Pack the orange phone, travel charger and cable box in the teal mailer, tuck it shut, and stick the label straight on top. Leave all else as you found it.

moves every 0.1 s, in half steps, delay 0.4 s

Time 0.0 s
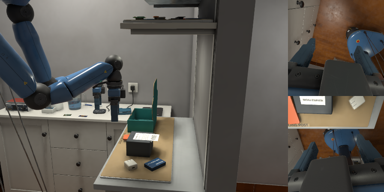C514 R468589508500600500505500400094e404555468 L428614626500600500505500400094e374565568

hold
B500502500
B501508500
B503516500
B504525500
B505532500
B506539500
B507544500
B508549500
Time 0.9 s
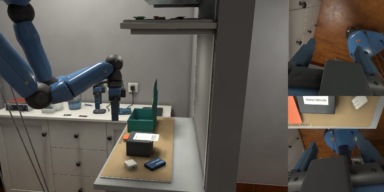C514 R469589513500600501505501400094e404555474 L428613632500600501505501400094e375565574

B508552500
B508556500
B509557500
B509558500
B509558501
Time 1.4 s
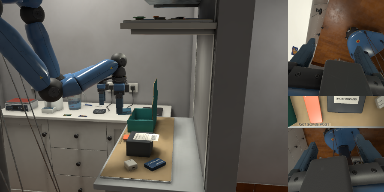C514 R472589542500600500505500400094e407555500 L431614661500600500505500400094e377565600

R500500500 L500500500 B509557501
B508553500
B508549500
B507545500
B506539500
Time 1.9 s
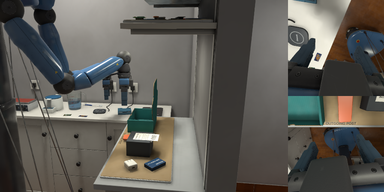C514 R475589572500600500505500400094e410555532 L434614691500600500506500400094e380565632

B505533500
B504526500
B503518500
B501510500
hold
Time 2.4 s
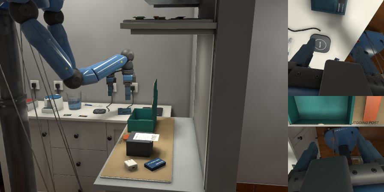C514 R477589596500600500505500400094e413555556 L436614715500600500505500400094e383565656

hold
hold
hold
hold
hold
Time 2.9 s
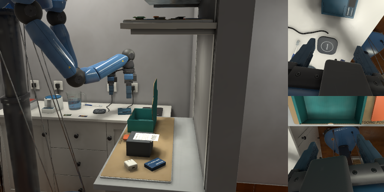C514 R478589601500600500505500400094e413555561 L437614720500600500505500400094e383565661

R503512483500502498495 B500500500
R508526458499502496489
R512538435499504494500
R516546421501506492490
R517552414500506490500
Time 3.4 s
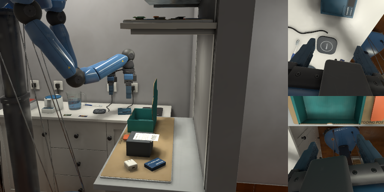C514 R478590600501600500505500400094e412556560 L437614720500600500505500400094e383565661

R517552416498506490500
R518552418498506490500
R517552416500506490500
R515554417500506490500
R516552419498506490500
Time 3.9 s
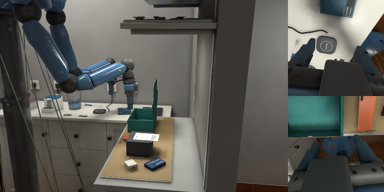C514 R482603579508600500500500400081e405561549 L437614719500600500505500400094e383565661

R512540433499506492500
R509528452499504494500
R506516477
R501504494
hold
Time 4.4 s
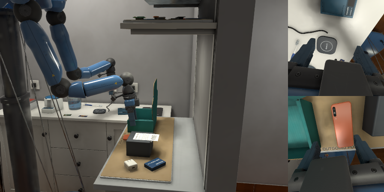C514 R487617557516599499494500400081e399564542 L437614719500600500505500400094e383565661

hold
R502524502
R506548501
R508556501500502500500
R510552500
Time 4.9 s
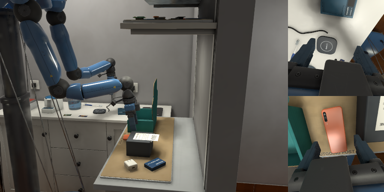C514 R487619554517598498494500400081e399564541 L437614719500600500505500400094e383565661

R508538501
R504522499
R500510500
hold
hold
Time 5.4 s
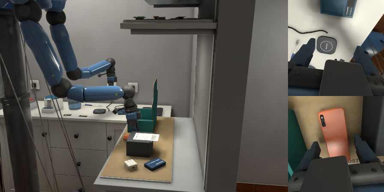C514 R490633554517599498493499400081e402563541 L437614719500600500505500400094e383565661

R500498500500500500471
hold
hold
hold
hold
hold
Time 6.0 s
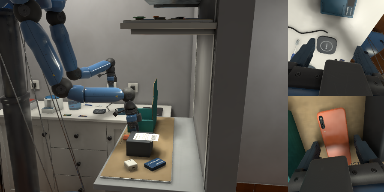C514 R490634554517598498493500400081e402563541 L437614719500600500505500400094e383565661

hold
R500500498500500500493
R500500498500500500504
hold
hold
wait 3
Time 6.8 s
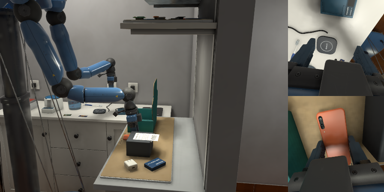C514 R490634554517598498493500400057e402563541 L437614719500600500505500400094e383565661

R498492500
R498484500
R498470500
R494456503500498500500
R489438508500492500500
R488428514500484502500
R489440522498476502500
R492458530498468502500
R495470533501464504500
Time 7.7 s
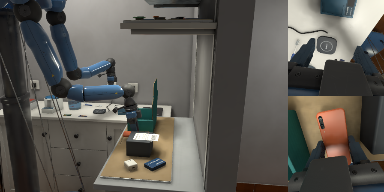C514 R489626555517599499494500400057e399564541 L437614719500600500505500400094e383565661

R497474535501464504500
R499480535498466502500
R500486538498466502500
R501490542500464502500
R503494544500464502500
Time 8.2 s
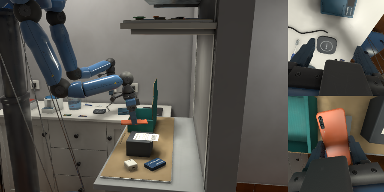C514 R486612563514599503525499403057e401564543 L437614719500600500505500400094e383565661

R505498544500466502500
R509500545500466502500
R511500547500466500500
R511502545502466500500
R511502545502464500500
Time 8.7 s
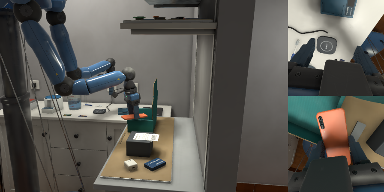C514 R487610573511599506553499415057e405562546 L437614719500600500505500400094e383565661

R513500545500464500500
R515502544500464500500
R517504542502466500500
R514504540504466499500
R514506536504466497500
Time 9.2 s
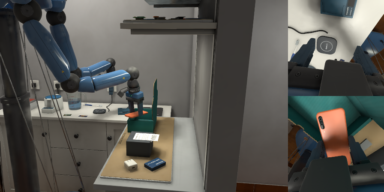C514 R490611587507599510580500441057e412558552 L437614719500600500505500400094e383565661

R513506534504466497500
R513506530506466497500
R512506524504472497500
R509504519504480499500
R504500510502490500500
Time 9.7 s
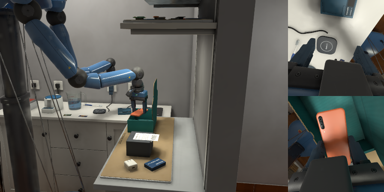C514 R494613597504599514594500467057e419553557 L437614719500600500505500400094e383565661

R500500502
hold
hold
hold
hold
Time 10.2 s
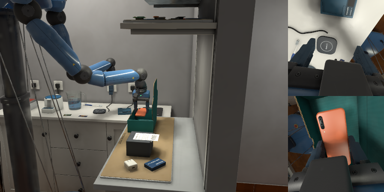C514 R496614602502598517599500486057e422550559 L437614719500600500505500400094e383565661

R499518496
R499542494
R497562496
R500570498
R500560500
R500542500
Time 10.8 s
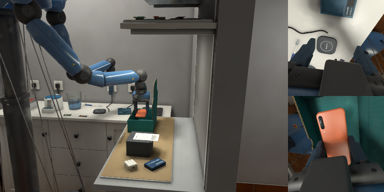C514 R496619602502599517599500486057e423550559 L437614719500600500505500400094e383565661

R500526500
R498518500500500500510
R498508500500500500509
hold
hold
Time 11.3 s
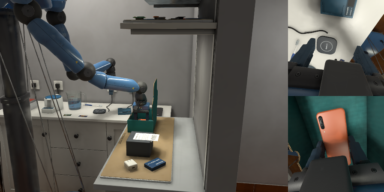C514 R496634602502599517599500486057e427546561 L437614719500600500505500400094e383565661

hold
hold
hold
hold
R500490500
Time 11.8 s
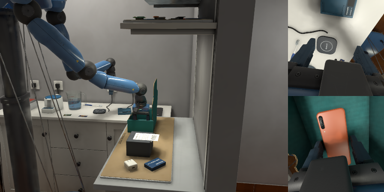C514 R496635602502599517599500486066e428545561 L437614719500600500505500400094e383565661

R500480500
R500466500
R500448498500500500503
R496428486500498498500
R491416471497496496513
R482436438493490495500
R478462408491486495515
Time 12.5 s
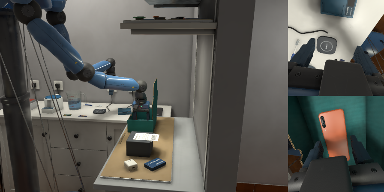C514 R496627602503599517599500486066e424548559 L437614719500600500505500400094e383565661

R477476392489484494500
R481478390487484492505
R489482388487482494500
R497486387487482494500
R504488386487482494500
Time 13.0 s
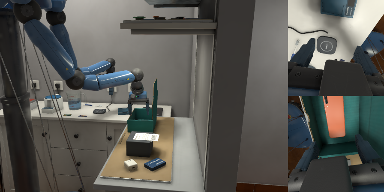C514 R492612583507599512600494496088e413558550 L437614719500600500505500400094e383565661

R513490389487482494500
R521494389485482494500
R525496389485482494500
R529496390485482494500
R534498393485482494500
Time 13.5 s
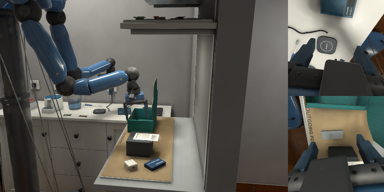C514 R492608552512599502598488514093e407562541 L437614719500600500505500400094e383565661

R540502395483480497500
R541506397483478497500
R538514395481478497500
R533526398480476499500
R523538403480472501500
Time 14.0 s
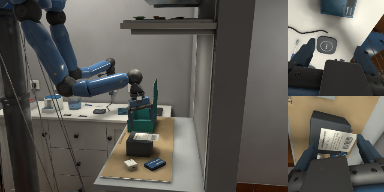C514 R501607522517598491593487533093e411560533 L437614719500600500505500400094e383565661

R517546412480470501500
R509542430482476503500
R504532451486482502500
R502518475492490501500
hold
